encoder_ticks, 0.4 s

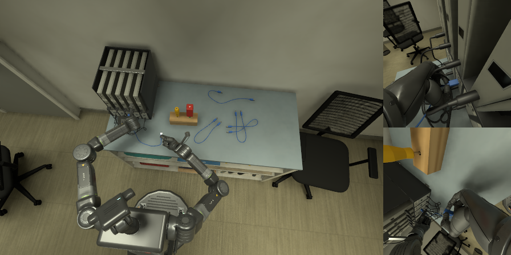R joints 53 34 -48 109 60 -54 153, 549 -2 106, 33 94 2, 33 -9 -94, 1, tips 19 35 105, 18 57 108, 6 45 63, -10 43 56, -22 42 51. L joints 94 27 -93 74 48 -96 150, 665 244 53, 45 -4 -89, 5 -100 7, 0, tips 16 -37 106, 19 -52 107, 7 -45 62, -10 -43 56, -22 -42 51. Torso joints 194. Base. Camera 153 -239 1354, 35 3 -93, 10 -99 1
2650,2436,1507,3282,2732,1432,3789,1,19,35,105,18,57,108,6,45,63,-10,43,56,-22,42,51,3116,2356,985,2892,2600,953,3753,0,16,-37,106,19,-52,107,7,-45,62,-10,-43,56,-22,-42,51,194,0,0,2048

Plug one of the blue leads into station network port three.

2650,2435,1507,3282,2732,1432,3788,0,20,39,103,19,53,106,6,45,62,-11,42,56,-21,41,51,3114,2364,988,2907,2596,951,3758,0,19,-48,100,21,-41,100,7,-45,63,-10,-43,56,-22,-42,51,194,1,0,2047
